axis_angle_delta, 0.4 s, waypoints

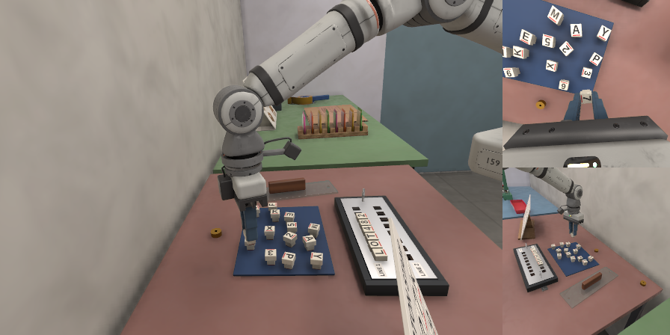R 774 -57 90, 0 -1 -100, 8 100 -1, 20. Base. Camera 894 394 397, -27 -89 -37, -94 32 -9

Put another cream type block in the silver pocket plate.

position: -9.1 -1.3 1.0; rotation: 0.01 0.00 -1.00 36.1; gripper: 0.0
base: -0.1 0.0 0.0
